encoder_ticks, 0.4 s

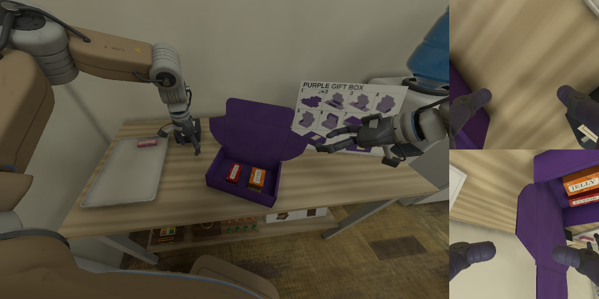R joints 117 43 -108 103 -39 13 12, 505 -132 226, 37 61 -71, -86 52 0, 50, tips 0 -34 132, 0 33 132. L joints 120 30 -126 93 -66 19 37, 456 297 107, 7 2 -100, 38 92 5, 66, tips 0 41 146, 0 -41 147. Torso joints 426. Base. Head 19 45. Camera 106 27 518, 66 23 -71, 33 -94 0
3380,2540,821,3222,1606,2190,2179,50,0,-34,132,0,33,132,3418,2395,610,3103,1293,2258,2472,66,0,41,146,0,-41,147,426,0,0,2048,2268,2560

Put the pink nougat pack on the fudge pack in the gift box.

3380,2540,821,3221,1606,2190,2179,50,0,-34,132,0,33,132,3405,2564,596,3044,1277,2198,2085,66,0,42,146,0,-41,147,426,0,0,2048,2267,2560
